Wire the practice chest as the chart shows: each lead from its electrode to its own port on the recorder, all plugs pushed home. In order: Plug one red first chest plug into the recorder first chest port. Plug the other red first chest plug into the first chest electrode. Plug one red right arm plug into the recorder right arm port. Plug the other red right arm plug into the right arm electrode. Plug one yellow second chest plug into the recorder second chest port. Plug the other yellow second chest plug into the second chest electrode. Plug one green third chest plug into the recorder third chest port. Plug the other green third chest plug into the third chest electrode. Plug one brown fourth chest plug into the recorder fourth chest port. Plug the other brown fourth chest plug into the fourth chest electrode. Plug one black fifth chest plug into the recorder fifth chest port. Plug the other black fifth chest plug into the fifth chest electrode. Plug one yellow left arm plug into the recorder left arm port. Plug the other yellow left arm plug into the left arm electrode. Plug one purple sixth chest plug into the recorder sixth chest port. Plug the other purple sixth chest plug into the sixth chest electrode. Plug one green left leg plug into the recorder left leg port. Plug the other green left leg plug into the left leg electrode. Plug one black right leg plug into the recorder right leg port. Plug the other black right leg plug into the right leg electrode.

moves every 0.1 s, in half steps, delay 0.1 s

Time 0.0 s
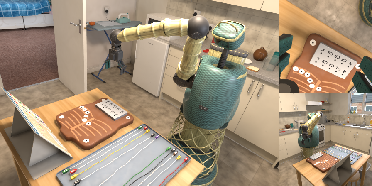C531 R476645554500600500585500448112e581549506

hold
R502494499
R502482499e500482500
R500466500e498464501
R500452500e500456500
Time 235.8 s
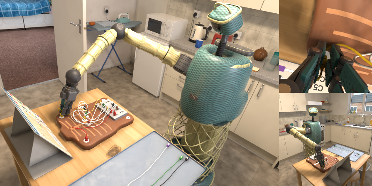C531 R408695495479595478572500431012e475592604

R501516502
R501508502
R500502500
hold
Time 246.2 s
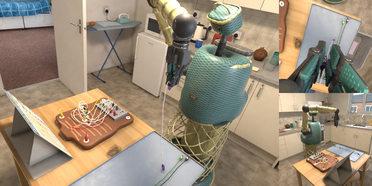C531 R547593435503600502572500431011e527525553

R534496473
R558496456499500502500e533494455
R572496446497500503500e538494445
R561496451497500503500
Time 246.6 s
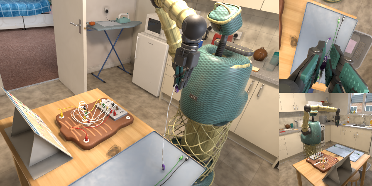C531 R559592426500600501572500431011e534523544

R544492466
R522470483498500501500
R506442498e512492505
R493422519e503490524
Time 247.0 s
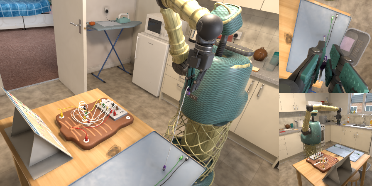C531 R564586422500600500572500431011e540522540

R483416534e501486539
R479416542e500484544
R481424543e500486542
R481440541
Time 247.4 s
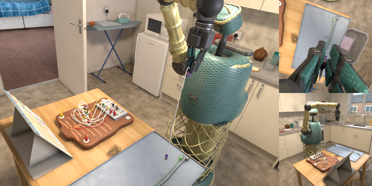C531 R560568431500600500572500431011e539519549

R480462545
R472490560
R466514577e468504576
R462526584e459510583
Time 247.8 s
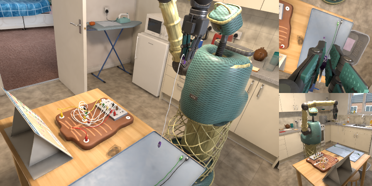C531 R554565443500600500572500431011e536518562

R460528585e462512586
R462526584e466512585
R464526583e468516584
R462526584e470520584
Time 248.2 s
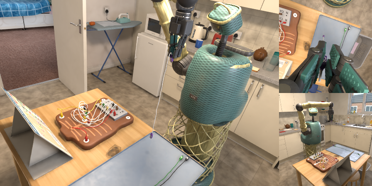C531 R544572464500600500572500431011e528521581

R460526585e470524584
R462526584e453540580
R463526580e442552573
R469528565e455544561
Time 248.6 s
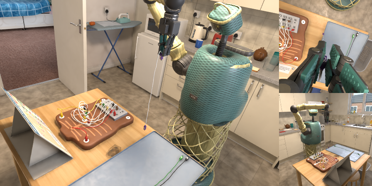C531 R536578482500600499572500431011e518529599

R477526548
R485524540
R485526540
R481528541
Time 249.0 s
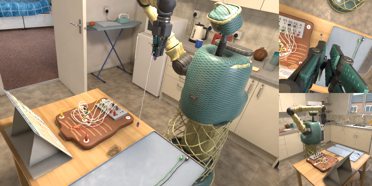C531 R532583490500600500572500431011e514535609

R480528539e482528539
R485528519
R488530495
R485542471
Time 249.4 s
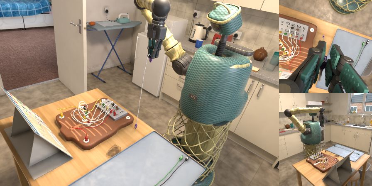C531 R528589495500600500572500431011e511539613

R476550453
R466546433e478504438
R461542417e478504423
R457540410496500501500e480504418
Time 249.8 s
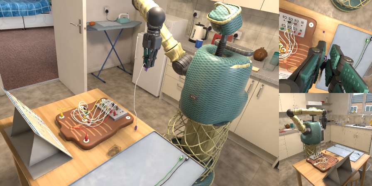C531 R521599481500600501572500431011e507539600

R455538411497500503500e483504421
R450536414495500506500e489502426
R447536418493500506500e499498432
R445536418492500507500e496502435
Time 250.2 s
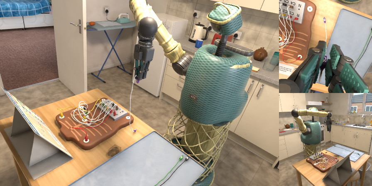C531 R511608463498600499572500431011e505540583

R445536418492500507500e491512432
R445538418493500506500e486518431
R446538422493500506500e487520433
R456528436e491516446
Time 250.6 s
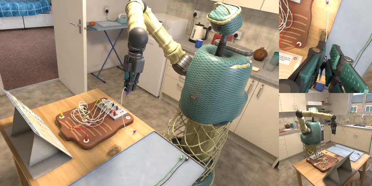C531 R498617444494600494572500431011e502543568

R471518456495500504500e496512464
R485508477e497506484
hold
hold
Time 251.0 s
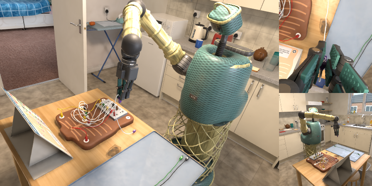C531 R495619439493599492573500431011e501545563

hold
hold
hold
R498506513
R494516531499500502500
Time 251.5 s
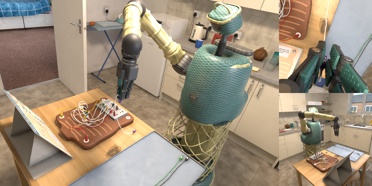C531 R495619440493599492573500431011e501545564

R487530556497500503500
R482540576497500503500e481514576
R482550589497500503500e478522588
R481552593497500503500e481522593
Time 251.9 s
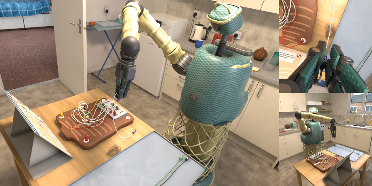C531 R491628455490599490573500431011e498547579

R482552595497500503500e484524594
R482552595499500502500e486528594
R479552593499500502500e489532593
R479552593497500503500e492538594
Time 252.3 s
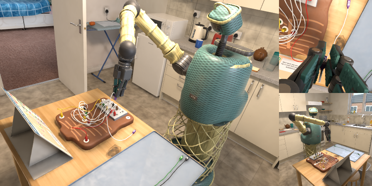C531 R487639476488598487573500431011e494553600

R482552595497500505500e492542596
R480552595497500505500e495548597
R479552593e499552598
R481552593499500502500e503558597
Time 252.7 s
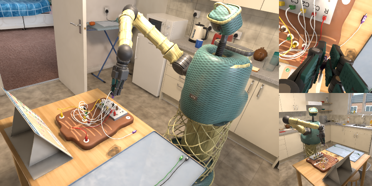C531 R482651497486598484573500431011e493564622

R483552590497500505500e506566598
R483552586497500505500e507570596
R484552580497500503500e509576589
R484552573497500503500e514578583
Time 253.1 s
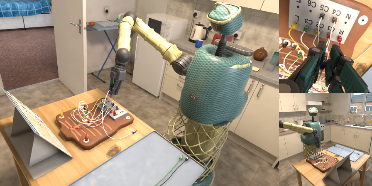C531 R478662516483597481573499432011e495580644

R487550568499502504500e514582577
R489546562499502504500e516582568
R491534546
R494522529501500502500
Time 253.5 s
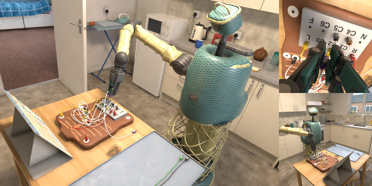C531 R475673530481596479572500431011e498597659

R498510513
hold
R502498499500500500500
hold
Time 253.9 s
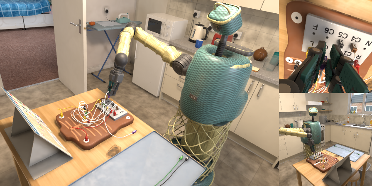C531 R475674531480596480572500431011e499600661

R500500500
R502510501
R506524505
R509540508
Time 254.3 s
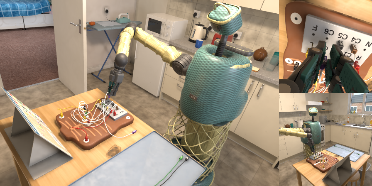C531 R475676531480596480572500431011e499601661

R509550510
R509546508
R506534505
R502528501
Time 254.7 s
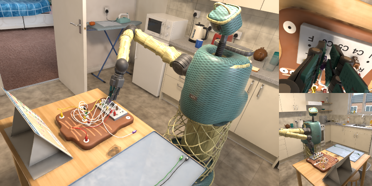C531 R476686533480596480572500431011e498605662

R502526499
R502524499
R500526500
R500530500
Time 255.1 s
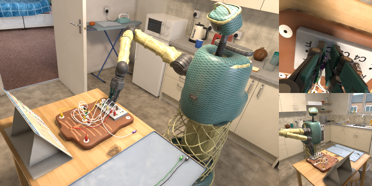C531 R477690533479595479573501431011e498605661

R500528500
R500522500
R500514500e494500493
R500508500e494498495
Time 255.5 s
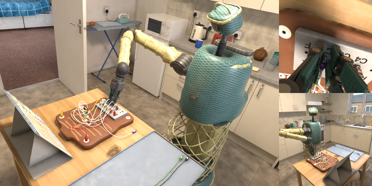C531 R477690533478595478572501431011e498607662

R500500500e496492495
Re496492495
hold
hold
